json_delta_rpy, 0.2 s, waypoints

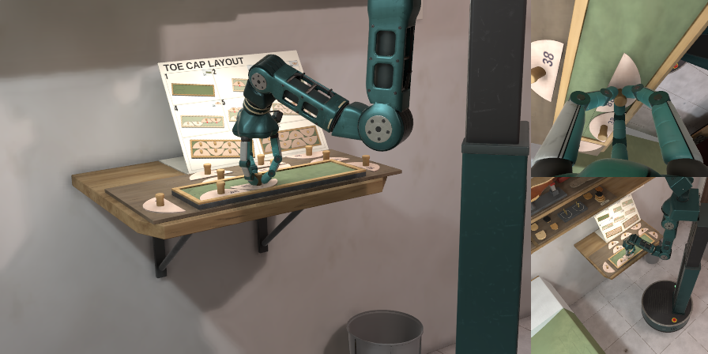R 380 -79 41, -1 1 -100, -72 69 2, 10, tips 0 -11 152, 12 7 152, -13 7 152. Base. Camera -154 1396 459, 32 -91 -26, -95 -32 -3

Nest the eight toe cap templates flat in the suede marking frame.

{"arm": {"position": {"x": -1.1, "y": 0.8, "z": -1.1}, "rotation": {"roll": 0.0, "pitch": -0.1, "yaw": 0.0}, "thumb": {"thumb_x": 0.0, "thumb_y": -0.6, "thumb_z": -0.3}, "index": {"index_x": 0.7, "index_y": -0.2, "index_z": -0.3}, "middle": {"middle_x": -0.7, "middle_y": -0.2, "middle_z": -0.3}}, "base": {"forward": 0.3, "left": 0.0, "turn_left": 0.0}}
